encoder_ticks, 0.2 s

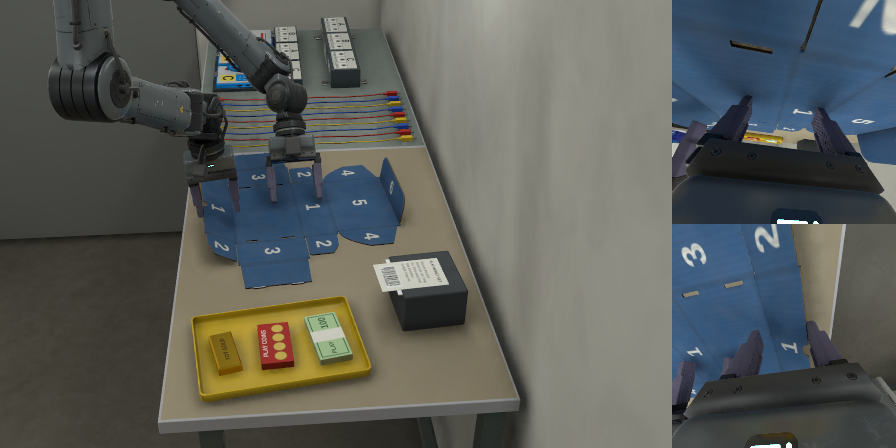R joints -4 21 -66 86 -1 -63 -25, 173 -57 45, 8 0 -100, -100 -5 -8, 62. L joints 5 -2 -7 43 -45 -31 -51, 333 9 21, 3 -63 -78, 100 5 0, 84. Torso joints 701. Base. Camera 254 -1438 913, 9 83 -56, 99 -11 0
1998,2288,1294,3021,2042,1334,1769,62,2110,2023,1969,2534,1541,1691,1473,84,701,0,0,2048

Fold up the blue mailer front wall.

2003,2293,1319,3054,2025,1308,1767,61,2108,2021,1960,2516,1562,1700,1457,85,699,0,0,2048
